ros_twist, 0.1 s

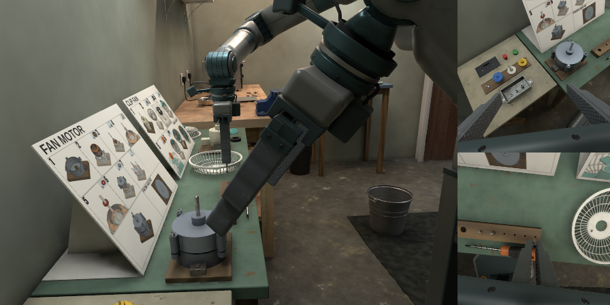R 457 -331 98, 0 0 -100, -24 -97 -1, 8. L 520 215 235, 45 -36 -82, -63 -78 0, 128. Base. Camera 603 570 403, -16 -94 -30, -98 18 -5

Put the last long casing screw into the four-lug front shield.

right_twist: {linear: {x: 0.034, y: 0.162, z: 0.086}, angular: {x: 0.00, y: 0.00, z: 0.00}}
right_gripper: {position: 0.000}
left_twist: {linear: {x: 0.000, y: 0.000, z: 0.000}, angular: {x: 0.00, y: 0.00, z: 0.00}}
left_gripper: {position: 0.128}
cmd_vel: {linear: {x: 0.000, y: 0.000}, angular: {z: 0.00}}
